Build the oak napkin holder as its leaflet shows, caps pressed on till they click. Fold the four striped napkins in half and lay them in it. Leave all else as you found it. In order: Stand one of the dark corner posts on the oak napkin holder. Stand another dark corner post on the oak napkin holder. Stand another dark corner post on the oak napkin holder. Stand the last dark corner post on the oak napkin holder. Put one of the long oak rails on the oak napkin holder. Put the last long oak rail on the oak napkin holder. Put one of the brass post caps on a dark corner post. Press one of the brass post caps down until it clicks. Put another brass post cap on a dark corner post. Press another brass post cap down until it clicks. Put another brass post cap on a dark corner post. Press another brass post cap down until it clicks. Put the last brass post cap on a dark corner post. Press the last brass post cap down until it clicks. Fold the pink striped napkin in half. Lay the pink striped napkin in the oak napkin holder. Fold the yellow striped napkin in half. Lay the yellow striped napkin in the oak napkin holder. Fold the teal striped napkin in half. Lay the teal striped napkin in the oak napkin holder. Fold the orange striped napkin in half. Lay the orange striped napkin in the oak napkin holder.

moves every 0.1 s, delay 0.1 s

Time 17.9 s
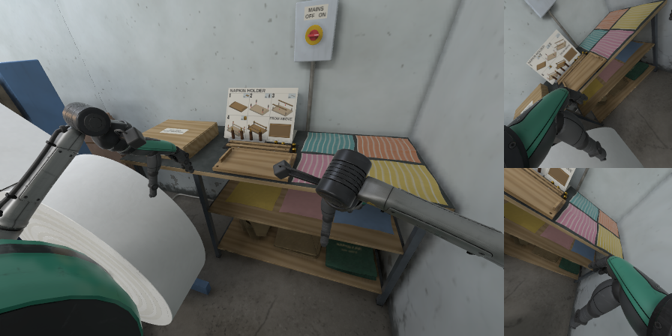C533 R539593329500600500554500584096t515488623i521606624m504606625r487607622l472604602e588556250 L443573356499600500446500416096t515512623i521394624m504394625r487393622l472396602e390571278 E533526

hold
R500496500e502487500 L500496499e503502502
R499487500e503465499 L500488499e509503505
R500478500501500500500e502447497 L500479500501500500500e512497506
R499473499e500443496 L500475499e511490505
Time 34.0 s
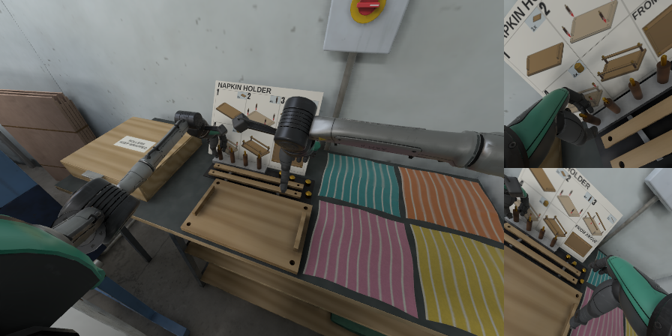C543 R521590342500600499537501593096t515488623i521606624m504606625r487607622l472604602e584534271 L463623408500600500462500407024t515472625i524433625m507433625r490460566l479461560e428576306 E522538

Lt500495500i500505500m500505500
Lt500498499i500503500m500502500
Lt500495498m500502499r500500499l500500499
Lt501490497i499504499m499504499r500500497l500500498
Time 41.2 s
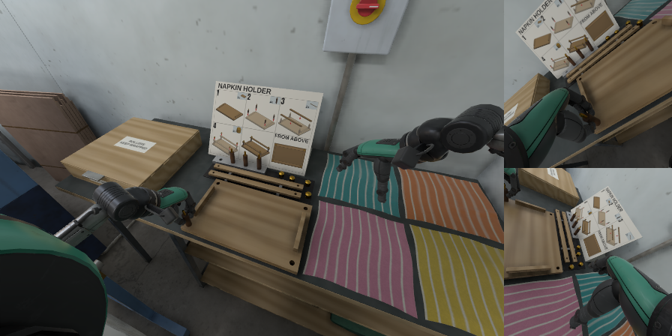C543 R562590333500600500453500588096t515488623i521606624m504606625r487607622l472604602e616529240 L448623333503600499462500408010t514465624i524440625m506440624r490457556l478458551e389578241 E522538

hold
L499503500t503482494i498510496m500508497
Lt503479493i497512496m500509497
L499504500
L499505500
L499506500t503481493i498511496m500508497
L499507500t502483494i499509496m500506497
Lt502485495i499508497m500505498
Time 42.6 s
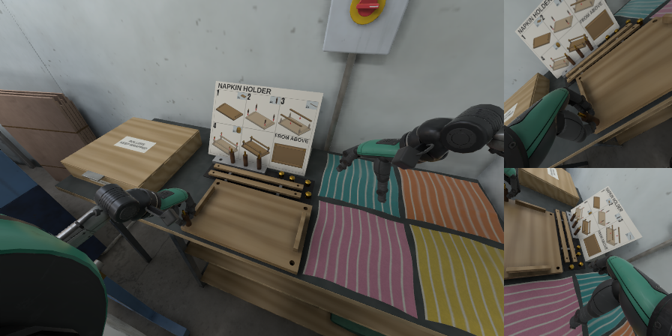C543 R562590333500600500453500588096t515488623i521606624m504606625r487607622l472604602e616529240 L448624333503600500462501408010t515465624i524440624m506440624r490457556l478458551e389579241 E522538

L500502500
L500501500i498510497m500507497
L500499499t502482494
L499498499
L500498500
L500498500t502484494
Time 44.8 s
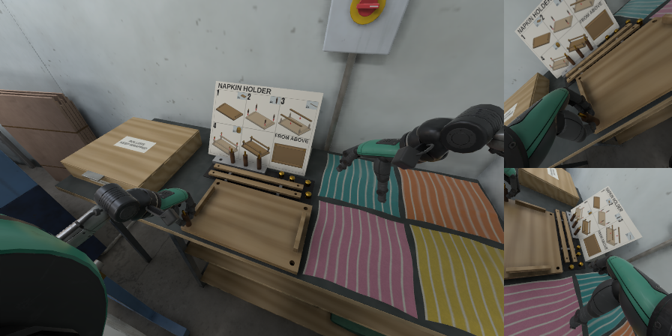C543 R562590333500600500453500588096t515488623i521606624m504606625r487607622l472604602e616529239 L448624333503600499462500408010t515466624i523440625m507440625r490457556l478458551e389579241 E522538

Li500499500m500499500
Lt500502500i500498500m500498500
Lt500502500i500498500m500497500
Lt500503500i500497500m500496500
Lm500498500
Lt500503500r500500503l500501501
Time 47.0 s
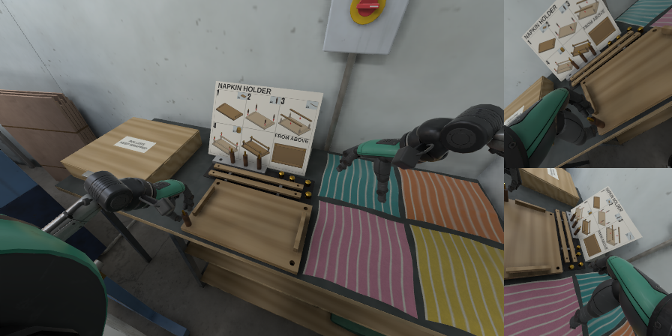C543 R562590333500600500453500588096t515488623i521606624m504606625r487607622l472604602e616529239 L448616333503600499462500407022t515471624i524434626m507434626r490460566l478461560e388577242 E522538

hold
Lt500496500i500506500m500506500
hold
Lt500496500i500507499m500506499
Lt500496500i500507499m500506499
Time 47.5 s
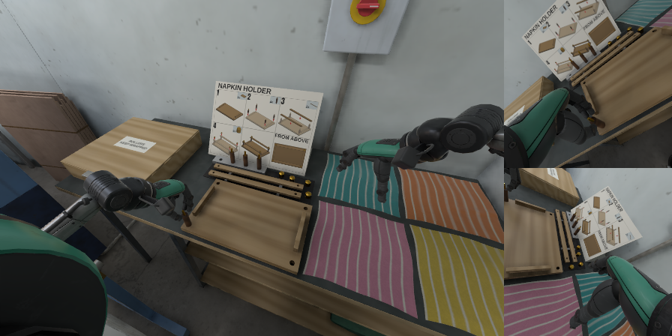C543 R562590333500600500453500588096t515488623i521606624m504606625r487607622l472604602e616529239 L448616333503600499462500408015t515469624i524438626m507438626r490460566l478461560e388577242 E522538

Lt500496500i500506500m500506500
Lt500496500
Lt500496500i500505500m500505500
Lt500496500m500505500
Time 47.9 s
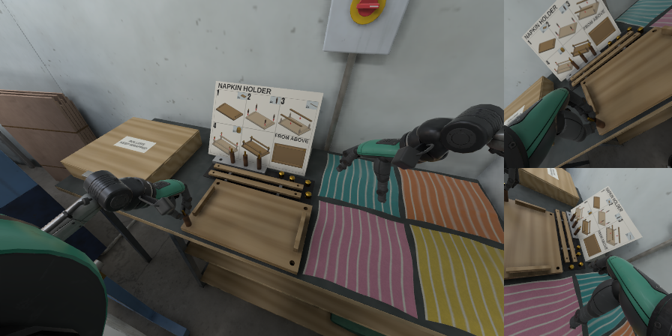C543 R562590333500600500453500588096t515488623i521606624m504606625r487607622l472604602e616529239 L448616333503600499462500408004t515464624i524445626m507445625r490460566l478461560e388577242 E522538

Lt500496500
Lt500498499m499501499
Lt500493497i499504498m499503497r500500499l500500499
Lt501488495i498507497m499505496r500500497l501500497
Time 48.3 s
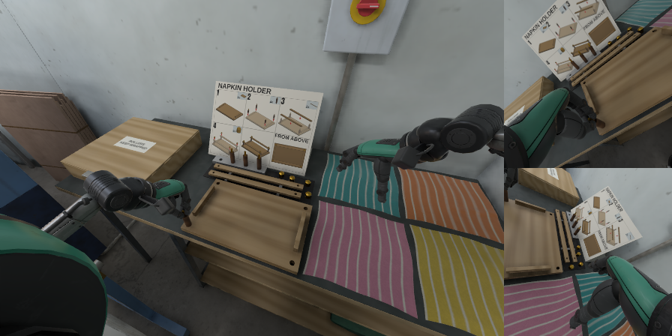C543 R562590333500600500453500588096t515488623i521606624m504606625r487607622l472604602e616529239 L448616333503600499462500408000t516462625i524448626m507449626r490460566l478461560e388577242 E522538

Lt501487495
Lt501492497i499504498m500503499r500500497l501499497
Lt500498499i499502499m500501500r500500497l501499497
hold
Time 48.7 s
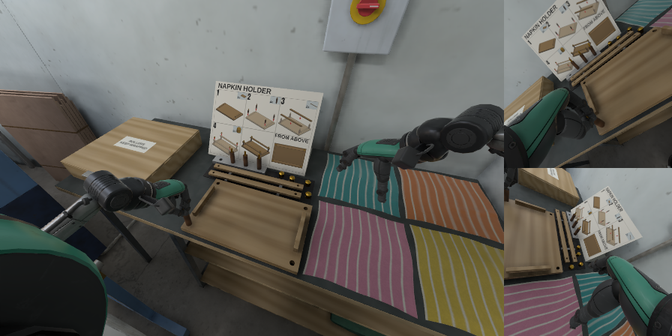C543 R562590333500600500453500588096t515488623i521606624m504606625r487607622l472604602e616529239 L448616333503600499462500408000t516456622i523451624m506451623r490460563l479461557e388577242 E522538

Lt500497499r500500497l500500498
Lr500500497l500500498
L499500499l500500498
L499500498r500499498l500499498
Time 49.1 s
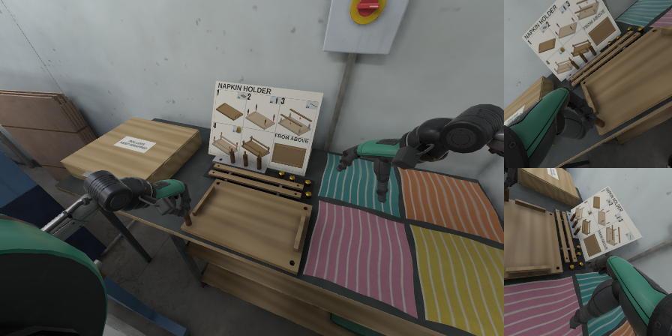C543 R562590333500600500453500588096t515488623i521606624m504606625r487607622l472604602e616529239 L448616333503600499462500407000t516456622i523450624m506451623r490460559l479460554e388577242 E522538

L499501497t500496499
L499502497m500502499r500499499l500499499
L500503499t501495499i499504499r499499499l500499499
L500504500t501495498
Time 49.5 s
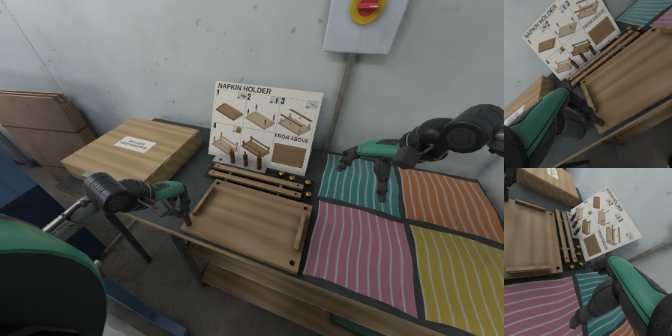C543 R562590333500600500453500588096t515488623i521606624m504606625r487607622l472604602e616529239 L447616332503600499462500407000t516456622i523450624m506451624r491459557l479459552e388577241 E522538

L500505500m500503499r499499499
L500506500t501492497i499505498m500503499r500499499
L500508500m500503499r500498499
L499509500
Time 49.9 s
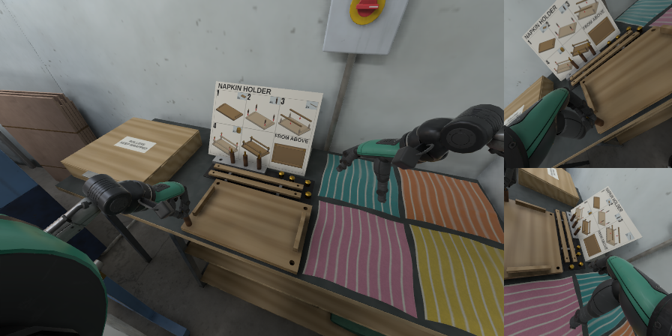C543 R562590333500600500453500588096t515488623i521606624m504606625r487607622l472604602e616529240 L448617332503600500462501408000t515457622i523452624m506452623r490458556l478458551e389578241 E522538

L499509500
hold
L499510499
Lt501490496
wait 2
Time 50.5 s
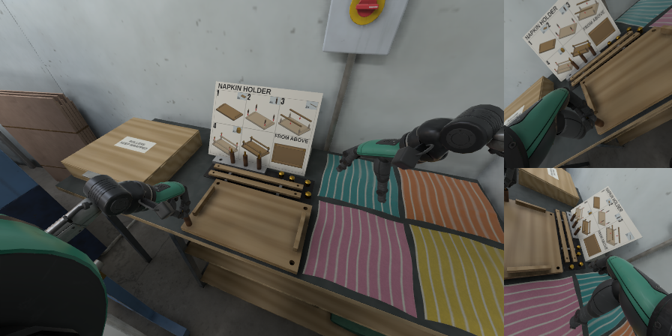C543 R562590333500600500453500588096t515488623i521606624m504606625r487607622l472604602e616529240 L448617332503600501462502408000t515458623i523453624m506453623r490457556l478458551e389578241 E522538

L499508499
L499507500
L499504500
L499502500499500500500
L499500500
L500498500
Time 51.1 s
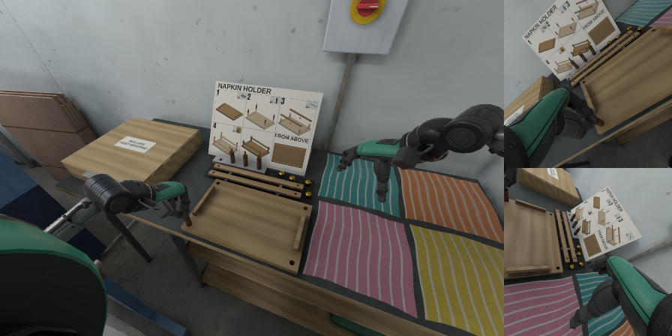C543 R562590333500600500453500588096t515488623i521606624m504606625r487607622l472604602e616529240 L448617332503600500462501408000t515457623i523453624m506453623r490457556l478458551e389578241 E522538

L500497501
L501496501t500495498i499503499m500501499
L500496501
L500497501
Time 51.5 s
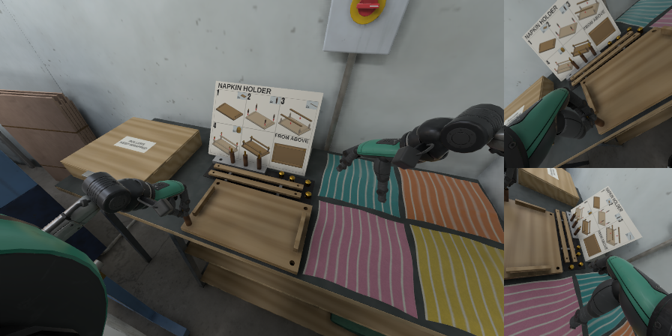C543 R562590333500600500453500588096t515488623i521606624m504606625r487607622l472604602e616529239 L448616332503600499462501408000t516456622i524451625m506452624r490457556l478458551e389578241 E522538

hold
L500499500
hold
Lm500502499
hold
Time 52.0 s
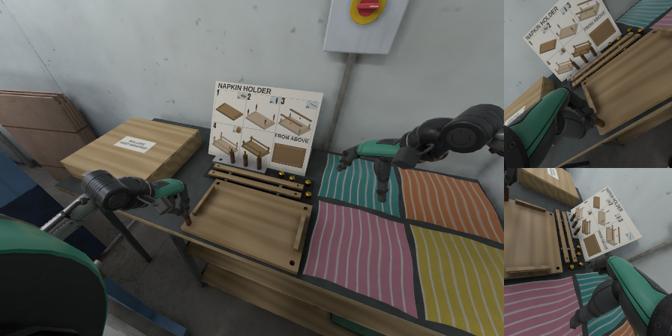C543 R562590333500600500453500588096t515488623i521606624m504606625r487607622l472604602e616529239 L448615332503600500462501408000t516456622i524451625m506451624r490457556l478458551e388577242 E522538

hold
L500501500
L500502499t500495498
L500504499t500494498
L499504498m499503499
L499504499i498504498
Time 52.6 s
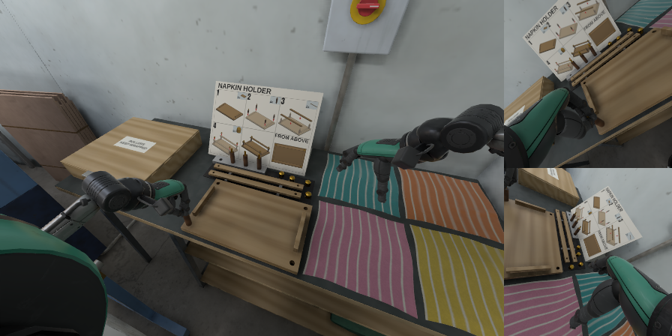C543 R562590333500600500453500588096t515488623i521606624m504606625r487607622l472604602e616529239 L448616332503600500462501408000t516456622i524451625m506451624r490457556l478458551e389578241 E522538

L500502499
Lm500502499
Lt501494498m500503499
Lt501492497i498505498m500503498
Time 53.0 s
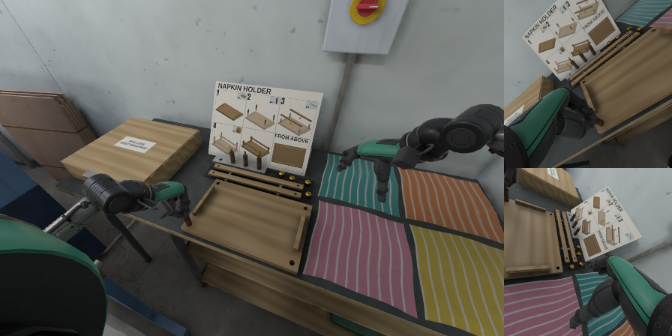C543 R562590333500600500453500588096t515488623i521606624m504606625r487607622l472604602e616529240 L448617332503600500462501408000t516456622i524451625m505452624r490457556l478458551e389578241 E522538

Lt501491497m500504498
Lt501492497m500503498
Lt501497498i500501499m500499499r500501502l500501501
Lt500507501i501492501m501490501r500501504l500501503
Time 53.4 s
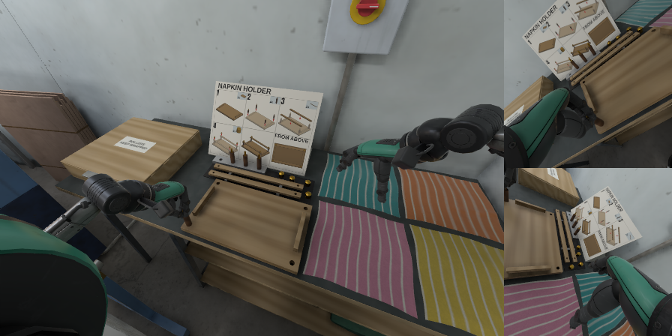C543 R562590333500600500453500588096t515488623i521606624m504606625r487607622l472604602e616529240 L448616332503600500462501408000t515456623i523450625m506452624r490457556l478458551e389578240 E522538

Lt500514502i502488501m501485502r500503507l501502507
Lt499514502i500485501m501486502r500502508
Li500486500m500489501
Li500489500m500491501r500500502l500500502
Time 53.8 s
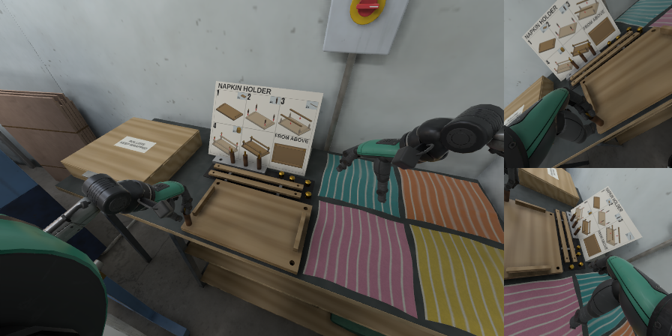C543 R562590333500600500453500588096t515488623i521606624m504606625r487607622l472604602e616529240 L448616332503600500462501408013t515468624i524440625m506440624r490460564l479461558e389578241 E522538

Li499493500m500492501r500500501l500500502
Li500499500m500493502r500500501
L500501500i500503500
Li500504500m500497502
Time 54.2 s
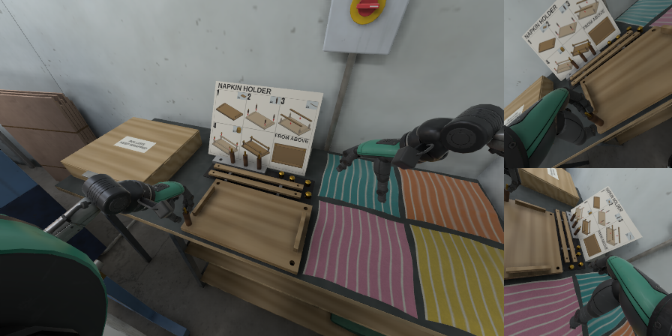C543 R562590333500600500453500588096t515488623i521606624m504606625r487607622l472604602e616529239 L448617332503600500462501407023t515470624i524431625m506434624r490460566l479461560e389578240 E522538

hold
Li500502500m501498502
Lt500505500i500496500m501493502
L500498500t500506500i500495500m501491502
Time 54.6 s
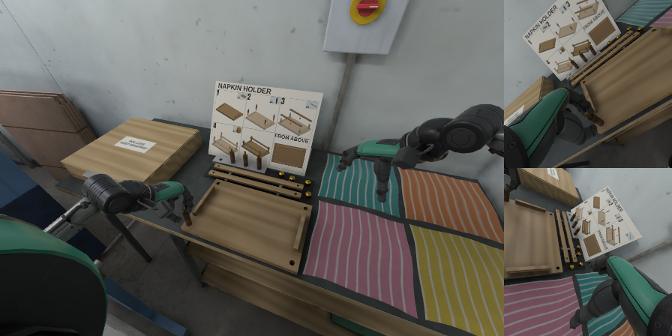C543 R562590333500600500453500588096t515488623i521606624m504606625r487607622l472604602e616529240 L448617332503600500462501408021t515470624i524435625m506434625r490460566l479461560e389578240 E522538

L500495500
L501490500500500501500
L501486501500500502500m499502499
L502482506500500502500m499504499
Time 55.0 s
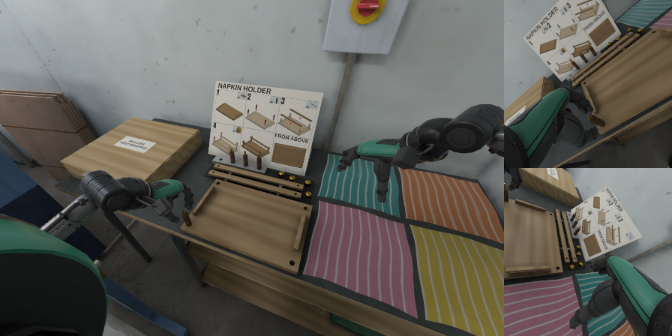C543 R562590333500600500453500588096t515488623i521606624m504606625r487607622l472604602e616529239 L448614332502600500462501408034t515476624i524430625m507425627r490460566l479461560e389577241 E522538

L505482513500500502500
L511488524
L514495534e495489547
L515499539
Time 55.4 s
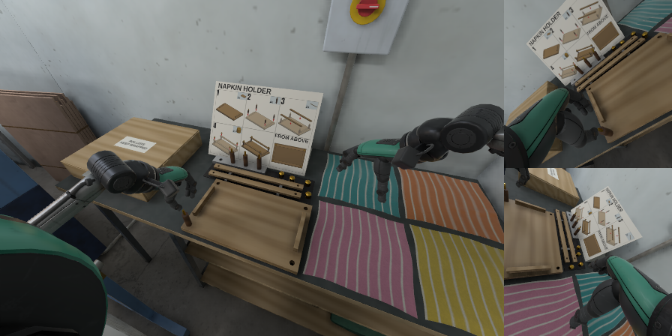C543 R562590333500600500453500588096t515488623i521606624m504606625r487607622l472604602e616529240 L451608339500600500462500407032t515476624i524430625m506429626r490460566l479461560e387576251 E522538

L516500539
L516499538
L516499538
L516499539
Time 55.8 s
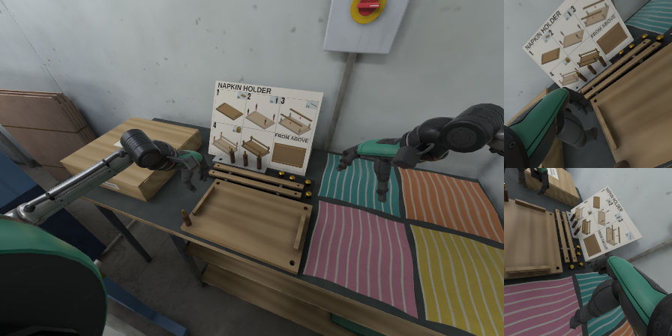C543 R562590333500600500453500588096t515488623i521606624m504606625r487607622l472604602e616529239 L457608355499600499462499407032t515476624i524430625m506429626r490460566l479461560e387570271 E522538

L516500540
L516500539
L517500539
L517499539
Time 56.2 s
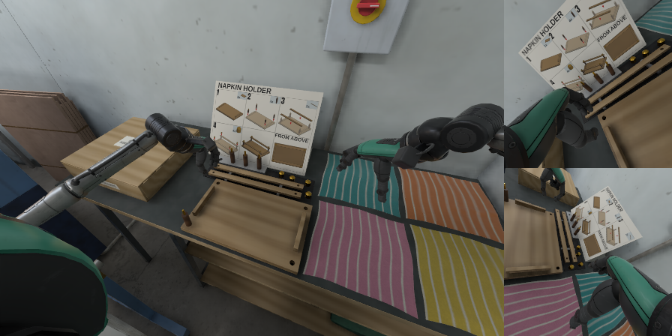C543 R562590333500600500453500588096t515488623i521606624m504606625r487607622l472604602e616529239 L462608369499600499463499407032t515476624i524430625m506429626r490460566l479461560e396572285 E522538

L518499539
L517500539
L518500539
L518500539
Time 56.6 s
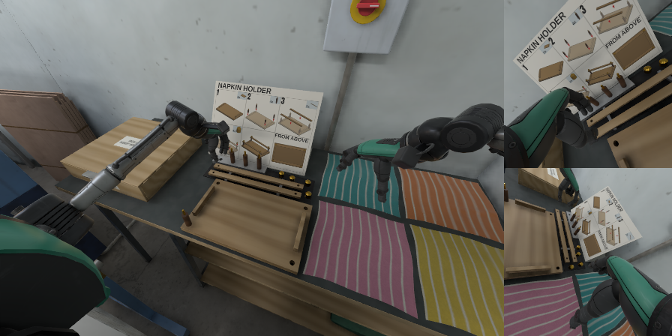C543 R562590333500600500453500588096t515488623i521606624m504606625r487607622l472604602e616529239 L469608387500600499463499407032t515476624i524430625m506429626r490460566l479461560e410576296 E522538

L517500537
L514507531
L511515524
L507522514
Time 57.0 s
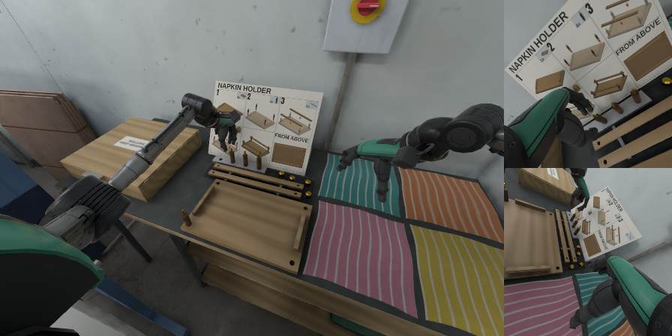C543 R562590333500600500453500588096t515488623i521606624m504606625r487607622l472604602e616529239 L475609401500600499463499407032t515476624i524430625m506429626r490460566l479461560e424574306 E522538

L504523505
L501523500
L501519499
L501514500
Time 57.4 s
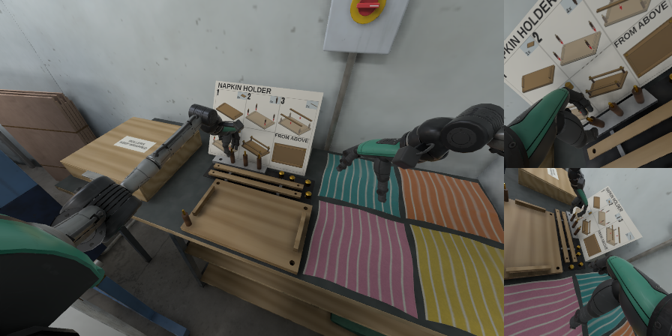C543 R562590333500600500453500588096t515488623i521606624m504606625r487607622l472604602e616529239 L476617403500600499463499407032t515476624i524430625m506429626r490460566l479461560e429576307 E522538

L501511500
L500508499
L500505499
L500502500
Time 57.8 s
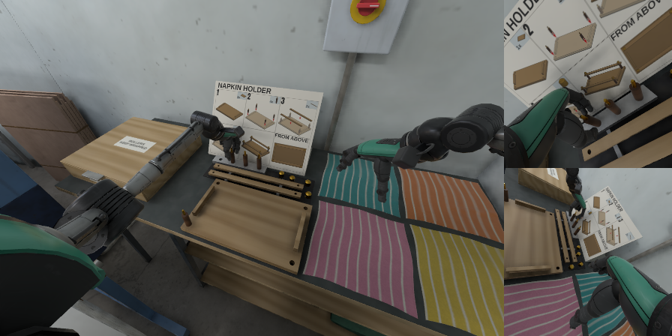C543 R562590333500600500453500588096t515488623i521606624m504606625r487607622l472604602e616529239 L476623403500600499462499407032t515476624i524430625m506429626r490460566l479461560e430577306 E522538

hold
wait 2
L500500499t500496500i500504500m500506499
L499500498t500490500i500510500m500512499
Lt500492501i500508501m500508500
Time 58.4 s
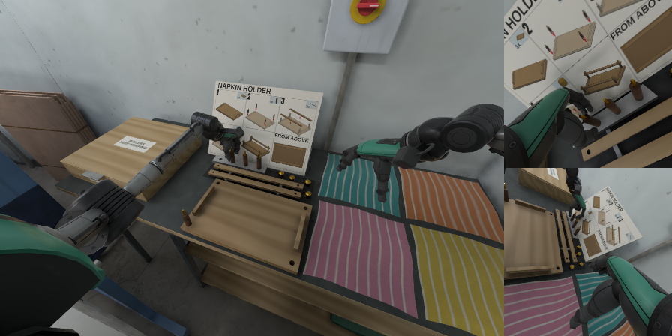C543 R562590333500600500453500588096t515488623i521606624m504606625r487607622l472604602e616529239 L477623403500600499462500407031t515476624i524431625m506430626r490460566l479461560e430577306 E522538

Lt501496500i500501500m500502500r500500499l500500499
Lt500501500i500501500m500501500r500499500l501500500
Lt500499500r500500501
Lt500494498i500505499m500504499r500500499l500500499
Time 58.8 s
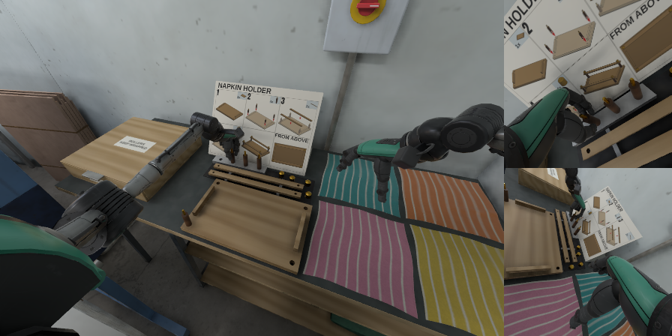C543 R562590333500600500453500588096t515488623i521606624m504606625r487607622l472604602e616529239 L476623403500600499462500407017t515469624i524437625m506437625r490460566l479461559e430578305 E522538

Lt500498500i500502500m500502500r500501500l500501500
Lt500498500m500501500
Lt500494498i499503499m500503498r500500499l500500499
Lt501487496i499505498m500505497r500500497l501500497
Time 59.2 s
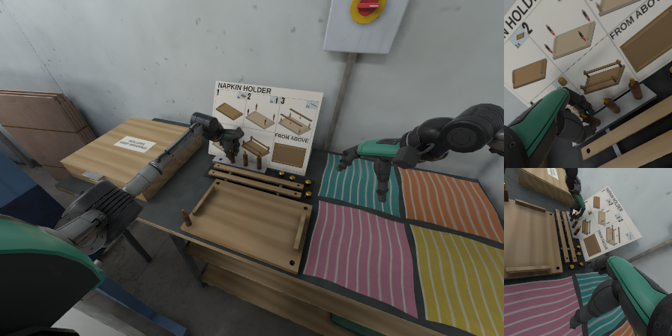C543 R562590333500600500453500588096t515488623i521606624m504606625r487607622l472604602e616529239 L476623403500600499462500407014t515468624i524439625m506439625r490460566l479461559e430578305 E522538

Lt501487496i499506498m500506498
L500499500m500506498r500500497l501499497
L500497500r500500497
L500495500i499506498l500500498
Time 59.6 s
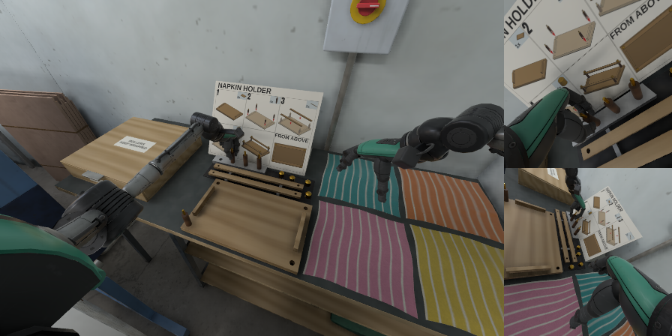C543 R562590333500600500453500588096t515488623i521606624m504606625r487607622l472604602e616529239 L476623403500600499462500407010t515465624i524440625m506440625r490460563l479461556e430578306 E522538

L499493500r500500497l500500498
L499491500
L499488499r500499497l500499498
L499485498
